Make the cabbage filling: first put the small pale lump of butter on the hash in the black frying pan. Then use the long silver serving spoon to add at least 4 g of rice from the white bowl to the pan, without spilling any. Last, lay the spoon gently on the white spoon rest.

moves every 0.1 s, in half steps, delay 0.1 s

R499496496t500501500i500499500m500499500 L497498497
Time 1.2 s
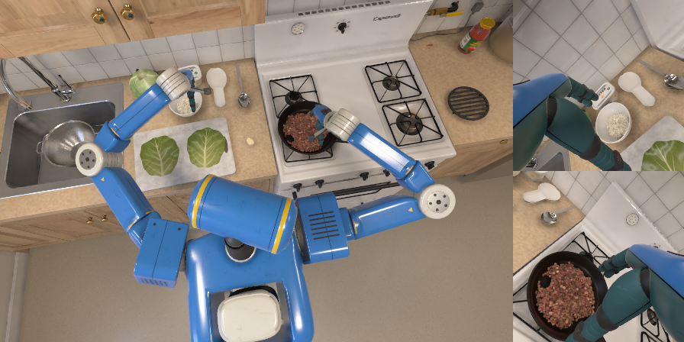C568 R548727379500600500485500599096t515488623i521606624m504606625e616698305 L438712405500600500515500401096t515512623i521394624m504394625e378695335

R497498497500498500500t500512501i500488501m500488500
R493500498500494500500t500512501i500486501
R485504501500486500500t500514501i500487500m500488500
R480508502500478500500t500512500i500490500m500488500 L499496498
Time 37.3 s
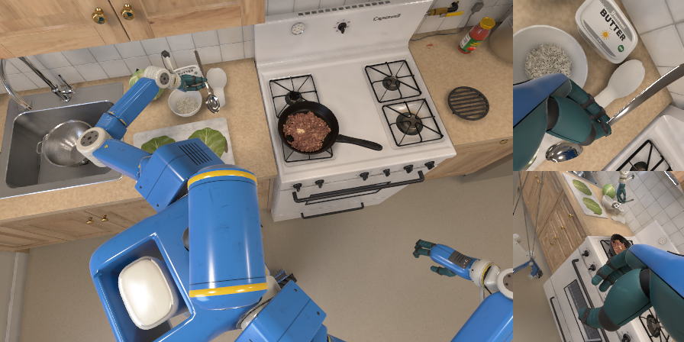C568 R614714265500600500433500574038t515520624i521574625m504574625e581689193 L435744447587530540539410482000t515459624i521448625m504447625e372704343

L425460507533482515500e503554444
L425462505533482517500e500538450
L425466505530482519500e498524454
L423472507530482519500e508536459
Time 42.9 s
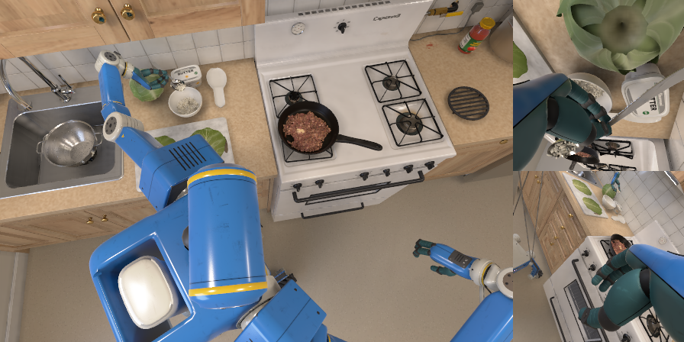C568 R614714265500600500433500574038t515520624i521574625m504574625e581689193 L398747455584519550490414550000t515459624i522449625m504446625e387706367

hold
L498496496
hold
hold
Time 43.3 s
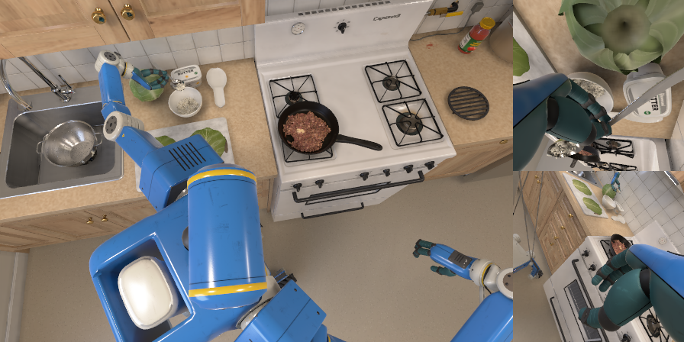C568 R614714265500600500433500574038t515520624i521574625m504574625e581689193 L397747455584520550490414551000t515459624i522449625m504446625e387705367

hold
hold
hold
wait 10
Lt509464479i497520489m501513493
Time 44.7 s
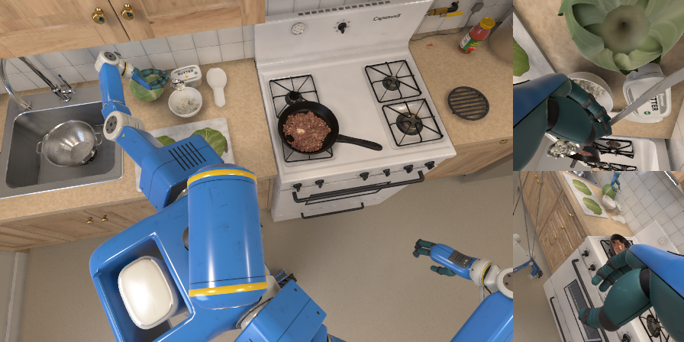C568 R614714265500600500433500574038t515520624i521574625m504574625e581689193 L397747455584520550490414551000t515459624i522449625m504446625e387705367

L504496496
L512496495500502498500
L531496495500506498500
L551496497500510500500
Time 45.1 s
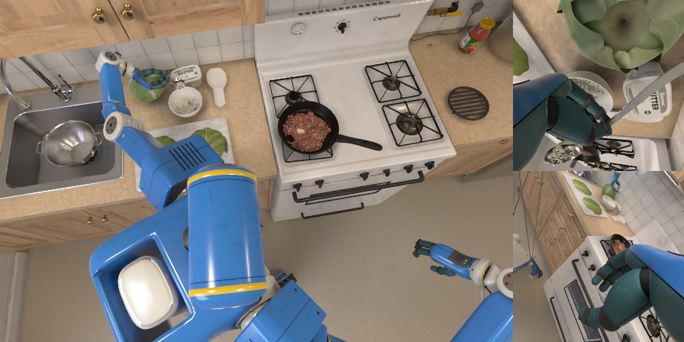C568 R614714265500600500433500574038t515520624i521574625m504574625e581689193 L399747455585519549490414551000t515460624i521449625m502448625e387707366

L571496496500512500500
L589496494500516498500
L599498493498516498500
L603498491498518498500e515516507
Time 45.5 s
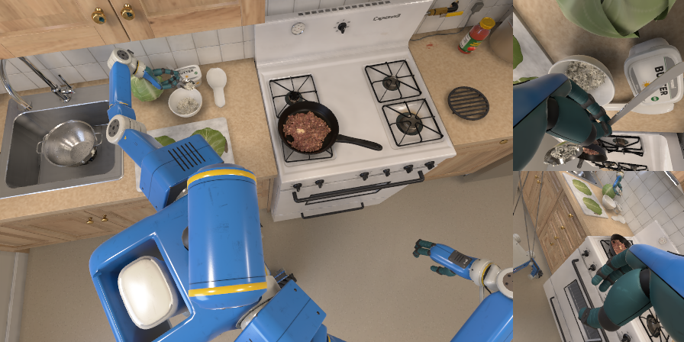C568 R614714265500600500433500574038t515520624i521574625m504574625e581689193 L415747454589519541494415552000t516460624i521449625m502448625e389711366

L603496491500518498500
L603496491500518498500
L607498492500518498500
L607500490498518500500
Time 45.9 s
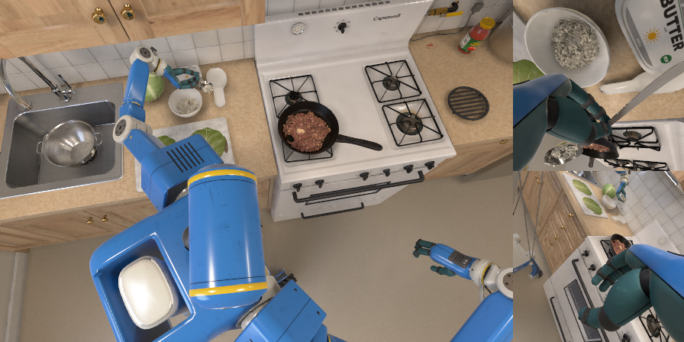C568 R614714265500600500433500574038t515520624i521574625m504574625e581689193 L436747453594519530500415552000t516460624i521449625m502448625e393714369

L605500489500518500500
L605498489500518500500
L606498487500518500500
L605498489500518500500
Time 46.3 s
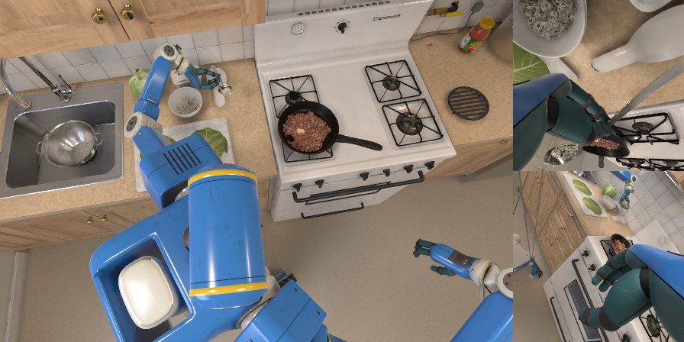C568 R614714265500600500433500574038t515520624i521574625m504574625e581689193 L459748451597519518507415552000t516460624i521449625m502448624e401717374

L606500487500518500500
L608502488500518500500
L606504485500516500500
L608504486502516500500
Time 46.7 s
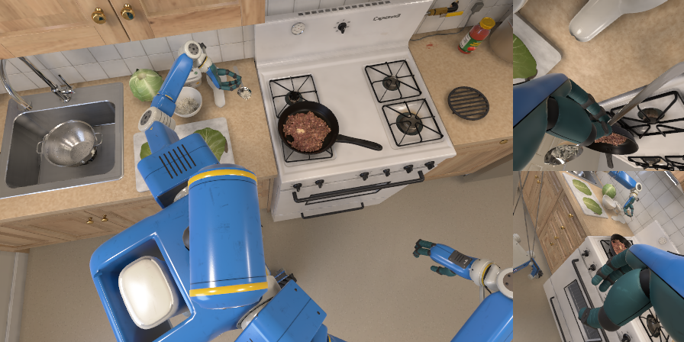C568 R614714265500600500433500574038t515520624i521574625m504574625e581689192 L480749449598519505514415551000t516460624i521449625m502448624e413719380

L606502485502518500500
L606502485502518500500t508463479
L608504484502518500500
L608506484502516500500
